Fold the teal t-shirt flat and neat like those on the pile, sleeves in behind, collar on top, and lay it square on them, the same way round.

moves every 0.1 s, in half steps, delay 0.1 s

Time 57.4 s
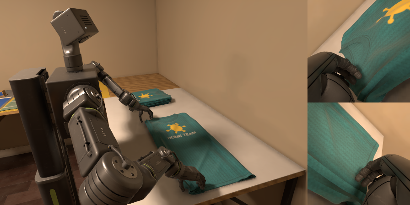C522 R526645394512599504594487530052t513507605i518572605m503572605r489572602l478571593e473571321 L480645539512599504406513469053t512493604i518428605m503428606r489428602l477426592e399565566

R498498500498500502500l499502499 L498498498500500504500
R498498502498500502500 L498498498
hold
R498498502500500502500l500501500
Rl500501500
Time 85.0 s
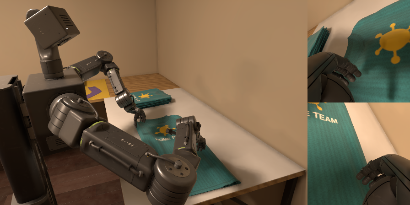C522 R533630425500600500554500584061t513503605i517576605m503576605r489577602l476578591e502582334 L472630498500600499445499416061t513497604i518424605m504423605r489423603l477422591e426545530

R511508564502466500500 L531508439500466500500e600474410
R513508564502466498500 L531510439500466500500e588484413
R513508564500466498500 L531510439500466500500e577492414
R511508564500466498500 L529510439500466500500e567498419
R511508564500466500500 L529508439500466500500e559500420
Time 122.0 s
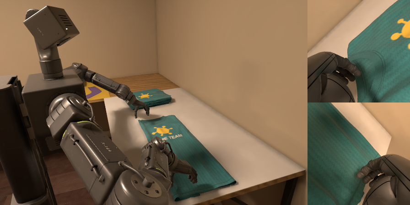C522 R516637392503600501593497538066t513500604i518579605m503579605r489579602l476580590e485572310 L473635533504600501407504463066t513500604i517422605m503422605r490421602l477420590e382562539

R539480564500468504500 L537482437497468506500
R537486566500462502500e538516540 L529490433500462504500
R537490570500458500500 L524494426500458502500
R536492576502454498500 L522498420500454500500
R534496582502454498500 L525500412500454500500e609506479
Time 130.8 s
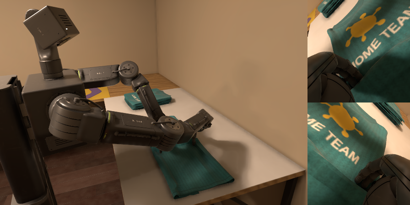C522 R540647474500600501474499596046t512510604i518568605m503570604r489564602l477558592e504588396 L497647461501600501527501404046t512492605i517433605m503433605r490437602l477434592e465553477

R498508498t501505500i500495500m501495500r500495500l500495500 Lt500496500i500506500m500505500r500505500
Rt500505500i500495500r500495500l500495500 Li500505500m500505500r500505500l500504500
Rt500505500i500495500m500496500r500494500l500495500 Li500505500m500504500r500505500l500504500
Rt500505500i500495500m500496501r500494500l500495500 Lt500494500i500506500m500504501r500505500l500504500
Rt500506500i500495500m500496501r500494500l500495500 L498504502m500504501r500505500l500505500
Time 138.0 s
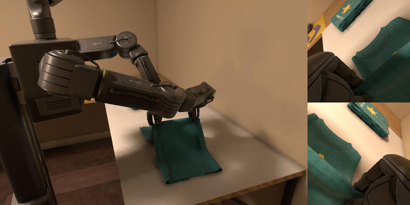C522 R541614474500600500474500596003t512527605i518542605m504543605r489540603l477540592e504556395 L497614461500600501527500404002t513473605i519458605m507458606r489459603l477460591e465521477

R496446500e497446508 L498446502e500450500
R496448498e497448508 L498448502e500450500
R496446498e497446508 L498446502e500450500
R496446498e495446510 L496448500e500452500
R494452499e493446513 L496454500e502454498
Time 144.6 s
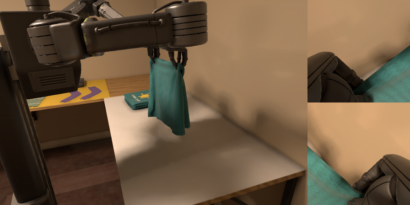C522 R522543459516598509584482551003t511527605i518541605m505544605r489541603l477540592e515502369 L498543499515598508416517449002t514473605i519458605m505458606r489460603l477460591e416472526

R484496498502514498500e492448523 L503498508502514496500e484528520
R486496499500512498500e492452523 L503498508502512496500e486526519
R486498499500510498500e490460521 L503498506502512496500e490526515
R490498497500508498500e492470517
hold
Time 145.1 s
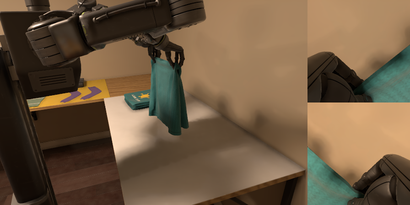C522 R519543459518598509588480542003t511527605i518541605m505544605r489541603l477540592e513492373 L500543501519598508411520458002t514473605i519458605m505458606r489460603l477460591e413478530

hold
L498498498
hold
hold
hold
hold
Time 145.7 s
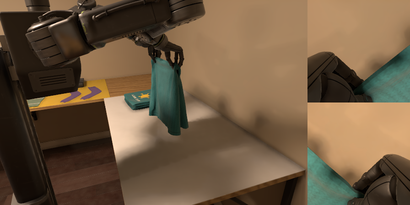C522 R519543459519598509589479541003t511527605i518541605m505544605r489541603l477540592e512490374 L500543502519598508411521459002t514473605i519458605m505458606r489460603l477460591e412479531

R498498496
L498496496
hold
hold
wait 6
B500503500
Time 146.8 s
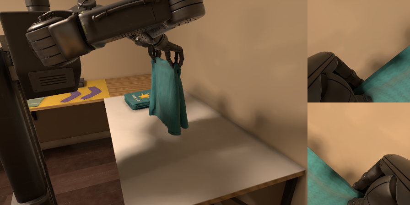C522 R519543459519598509589479541003t511527605i518541605m505544605r489541603l477540592e512490374 L500543502519598508411521459002t514473605i519458605m505458606r489460603l477460591e412479530

B501508499
B502514499
B503520499
B504526499
B505531498
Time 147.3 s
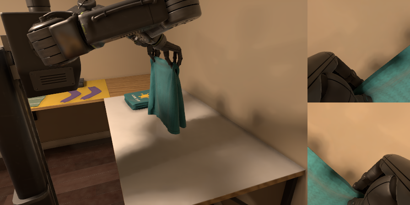C522 R517543464519598509589479541003t511527605i518541605m505544605r489541603l477540592e511490378 L498543506519598509411521460002t514473605i519458605m505458606r489460603l477460591e411479535

B505536497
L496500502 B506542497
B507547497
B507551496
R498500504 B508554496
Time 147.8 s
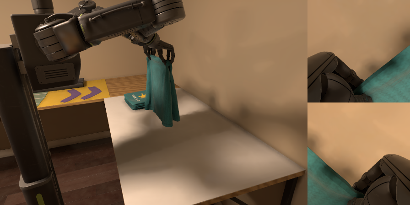C522 R511543483519598509589479540003t511527605i518541605m505544605r489541603l477540592e504490396 L493543525519598508411521461002t514473605i519458605m505458606r489460603l477460591e406479554

B508558496
B509561496
B509564496
B510566496
B510568495
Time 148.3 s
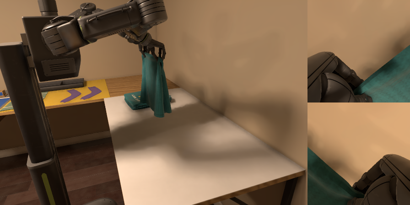C522 R502543511519598508590479539003t511527605i518541605m505544605r489541603l477540592e494490423 L484543554519598508410521462002t514473605i519458605m505458606r489460603l477460591e398479582

B510570495
B510571495
B510570495
B511570495
B510569495
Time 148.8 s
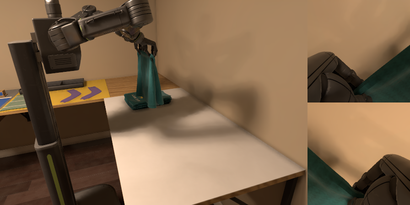C522 R493543543519598508591479537003t511527605i518541605m505544605r489541603l477540592e483490455 L475543587520598507409521463002t514473605i519458605m505458606r489460603l477460591e390479616

B510568495
B509566496
B509564496
B509561496
B509558496
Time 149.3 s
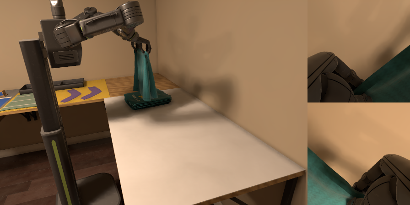C522 R484543575519598507591479535003t511527605i518541605m505544605r489541603l477540592e473490487 L467543618520598507409521465002t514473605i519458605m505458606r489460603l477460591e382479649

B508554496
B507550496
B506545497
B506541498
B505536498
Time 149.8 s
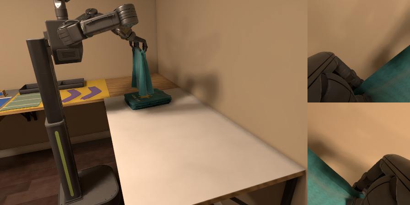C522 R478543598519598507592479534003t511527605i518541605m505544605r489541603l477540592e465490511 L461543642520598507408521466002t514473605i519458605m505458606r489460603l477460591e377479675

B505530498
B504524498
B503519498
B501513499
B501507500
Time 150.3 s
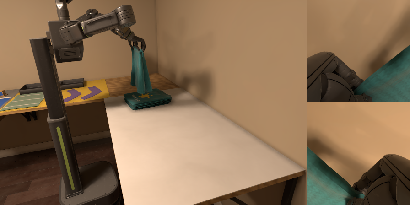C522 R475543610519598507592479534003t511527605i518541605m505544605r489541603l477540592e461490525 L459543654520598507408521467002t514473605i519458605m505458606r489460603l477460591e374479689

hold
hold
hold
hold
hold
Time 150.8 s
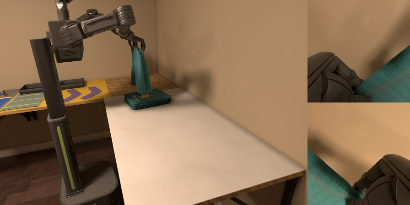C522 R474543611519598507592479534003t511527605i518541605m505544605r489541603l477540592e461490527 L459543655520598507408521467002t514473605i519458605m505458606r489460603l477460591e374479691

hold
hold
hold
hold
hold
hold
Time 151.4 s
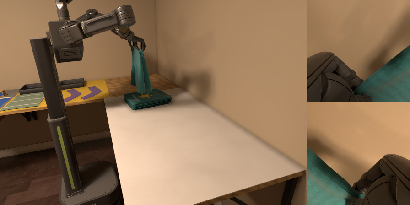C522 R474543611519598507592479534003t511527605i518541605m505544605r489541603l477540592e461490527 L458543655520598507408521467002t514473605i519458605m505458606r489460603l477460591e373479691

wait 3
R500498500 L500498498
R504498500e498490504 L504498500e504512504
R510500503e495484508 L510498503e508520505
R517498506500500498500e495484508 L517498508502500498500e509524507
R525498511500498496500e499500506 L525500511502498496500e514518503
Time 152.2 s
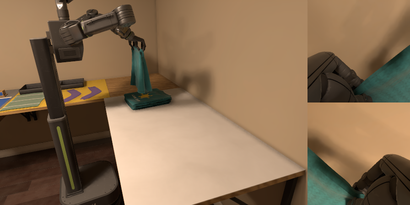C522 R475543612519598507592479534002t511527605i518541605m505544605r489541603l477540592e460489527 L459543655520598507408521467002t514473605i519458605m505458606r489460603l477460591e374480691

R533498514 L531498513e519512496
R541500516502498496500 L539500516503498494500e521508494
R548500517503500494500 L544498517e525506491
R556500520503498492500 L552498522503498494500e527506489
R560498524503498492500 L558498524503498494500e532508487
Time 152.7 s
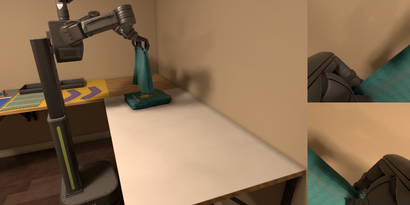C522 R481543615521597508591478534002t511528605i518541605m505544605r489541603l477540592e461489529 L465543658522597508409523466002t514473605i519458605m505458606r489460603l477460591e377483691

R566500527505498492500 L562498527503498492500e534510485
R569500529505498492500 L566498527503498492500e538512484
R573500530505498492500 L569500529503498490500e540512480
R577498530503498492500 L573500530503498490500
R579500530503498490500 L575500532503498490500
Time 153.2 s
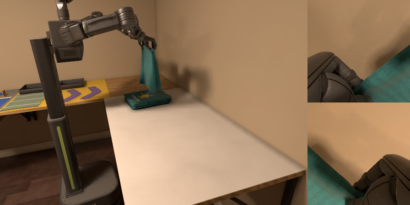C522 R496543621526596510589472535002t511528605i518541605m505544605r489541603l477540592e461492533 L479543664526596510410528465002t514473605i519458606m505458606r489460603l477460591e384484688

R579500530503498490500 L575498532505498490500i497519490
R579500532505498490500 L575498532505498490500
R579500530505498490500e497522548 L573498532505498490500
R577498530505498490500 L571500530503498492500
R575498530503498490500 L569498529503498492500e550522463
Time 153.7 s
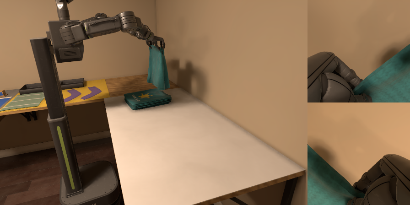C522 R512544628530594513587467536002t511528605i518542605m505544605r489541603l477540592e461496541 L495544671531594513413533465002t514472605i518457606m505458606r489460603l477460591e392488683

R570498527503498490500 L568498527503498492500e548524461
R566498527 L564498527503498490500e546526461
R562500525503498492500 L558498524503498490500e544528460
R556498522505498492500 L552498522
R550498519 L546498519503498494500
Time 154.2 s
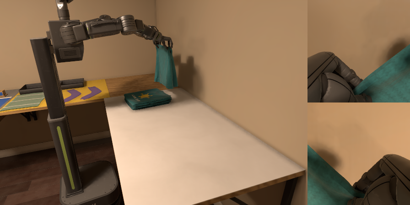C522 R527544635535593514585463536002t511528605i518542605m505544605r489541603l477540592e459500551 L509544677535592515415538464002t514472605i518457606m505458606r489460603l477460591e401493676

R543498517503500494500t506533484 L541498516503498494500
R535498514503500494500 L533496514
R527498511 L525498511502500496500
R517498506 L517496508502500496500
R508498501 L510498503
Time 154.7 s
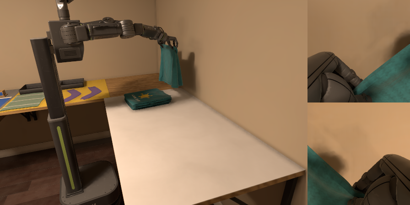C522 R536544639537591516584459536002t511528605i518542605m505544605r489541603l477540592e455506562 L518544681537591516416541464002t514472605i518457606m505458606r489460603l477460591e408497670

R502498498
R496498496500500498500
hold
hold
hold
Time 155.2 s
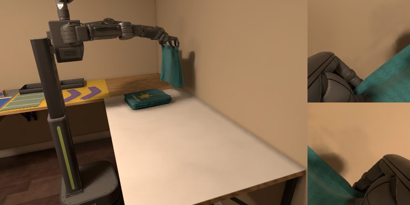C522 R539544640538591517583458536002t511528605i518542605m505544605r489541603l477540592e453508566 L520544682539591517417542464002t514472605i518457606m505458606r489460603l477460591e409499668

hold
hold
hold
L492498495
hold
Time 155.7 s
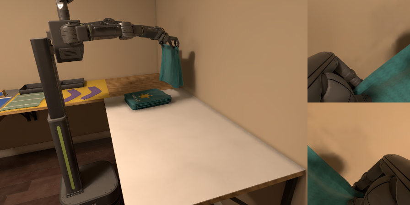C522 R539544640538591517583458536002t511528605i518542605m505544605r489541603l477540592e453508566 L520544682539591517417542464002t514472605i518457606m505458606r489460603l477460591e409499668

hold
hold
hold
hold
R489506493 L488506495
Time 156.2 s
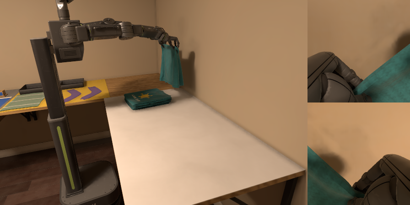C522 R539544640538591517583458536002t511528605i518542605m505544605r489541603l477540592e453508566 L520544682539591517417542464002t514472605i518457606m505458606r489460603l477460591e409499669

R481516490 L483516492
R475524485 L477526492
R472528483 L475530491500500502500
R472530483500500502500 L473530489
R469530485 L473530487
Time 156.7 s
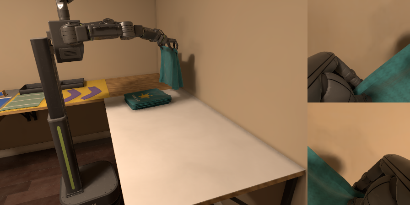C522 R536548639539591517583458536002t511528605i518542605m505544605r489541603l477540592e456508561 L517548681538591517417542464002t514472605i518457606m505458606r489460603l477460591e407499671

R467530485 L469532487498500502500e493504511
R466530482500500502500 L467532486e491506513
R464530482 L465532486
R462532480 L463532484500500502500
R460532482500500502500 L462532482
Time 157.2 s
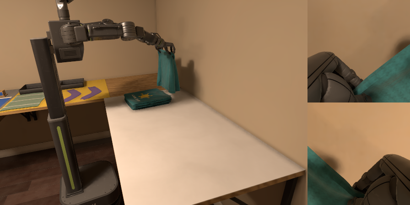C522 R530555636538591517584459536002t511528605i518542605m505544605r489541603l477540592e458508554 L512555679537591516416541464002t514472605i518457606m505458606r489460603l477460591e404500675

R458532479498500504500 L457532483500500502500
R458532479 L456532481500500502500
R456532479 L454532481
R454532479500500502500 L452532479500500502500
R452532479 L452532479498500504500e484510516
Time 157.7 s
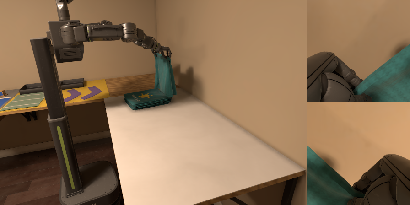C522 R522562632536592516584460536002t511528605i518542605m505544605r489541603l477540592e460510548 L504562675536592516416540463002t514472605i518457606m505458606r489460603l477460591e400502679

R450532477500500504500 L450532479e484510516
R448534476 L450534477e484508514
R448534474 L448534476
R448536476498500502500e502510480 L448536476500500502500
R448536476498500502500e502508484 L448534476500500504500
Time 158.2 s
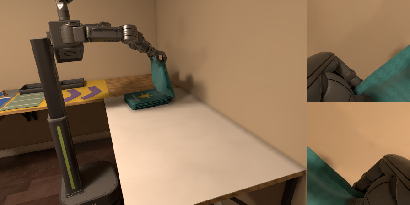C522 R512569628535592515585462536002t511528605i518542605m505544605r489541603l477540592e462512542 L494569671535592515415538463002t514472605i518457606m505458606r489460603l477460591e396504683

R448536476498500504500 L448536476
R448538476 L448538476498500504500
R450538477500500504500 L448540478498500504500
R450540477497500506500 L450538479498500504500
R450540479 L450540479497500506500
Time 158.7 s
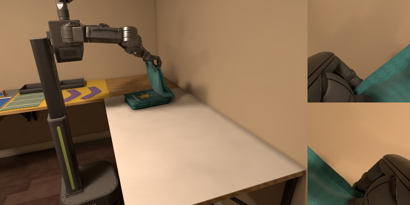C522 R502576624533593515586464537002t511528605i518542605m505544605r489541603l477540592e462515538 L484577667533593514415536462002t514472605i518457606m505458606r489460603l477460591e393507687

R450540477497500506500 L450538479e496516504
R452540479497498506500e499518492 L450540479497500506500
R452540477497500506500e499516494 L452540477497500506500
R452540479497500506500 L452540479497500506500
R452540479497500506500 L452540479497500506500
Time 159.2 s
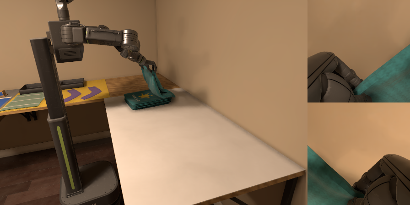C522 R494584620530595513587467538002t511528605i518542605m505544605r489541603l477540592e462519536 L475584663530595513413532462002t514472605i518457606m505458606r489460603l477460591e390511688

R454540479497500506500 L452540481499500506500
R454540479497500506500 L454540481499500506500
R456538479497500506500 L456538479499500506500
R456538479 L456538479497500506500
R458536479497500506500e496518498 L458536479497502506500
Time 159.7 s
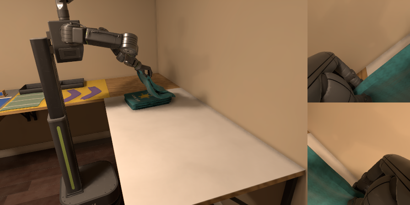C522 R485593616526596511588471538002t511528605i518542605m505544605r489541603l477540592e461524534 L466593659526596512412529461002t514472605i518457606m505458606r489460603l477460591e389515689

R458536481e496516500 L458536481497502506500
R460536482497500506500 L459536484
R461536484497500506500 L461536484497500506500e486536503
R463536484497500506500 L463534484497498506500
R465534484497500506500 L465532484497500508500
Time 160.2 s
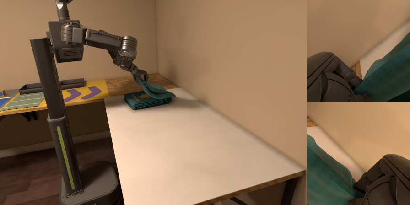C522 R476601612522597510589476539002t511528605i518542605m505544605r489541603l477540592e460528533 L457601655522597510411524462002t514472605i518458606m505458606r489460603l477460591e387520690

R467532485497500506500 L467532485497500506500
R467532485497500508500 L469530485497500506500
R469530485 L469530487497500506500
R471528485497500506500 L471528487497500506500
R473528485497500506500e496512502 L471528487497500506500
